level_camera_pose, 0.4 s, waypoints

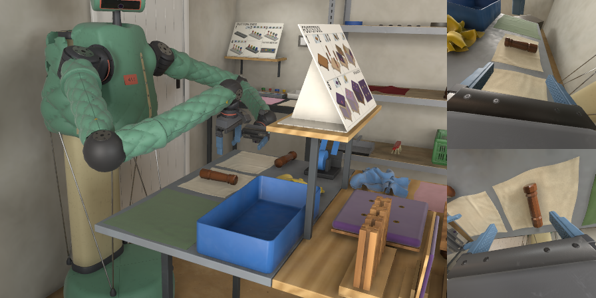R 28 439 1531, 1 98 20, -54 17 -82, 110. L 106 495 1739, -47 34 -81, -86 0 50, 110. Base. Camera 1385, 1 28 96, 100 -2 0
R507610633501598520446517418110 L526624685453534419414500550110 B500500500

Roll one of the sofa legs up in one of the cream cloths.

R506611649500600500450500413110
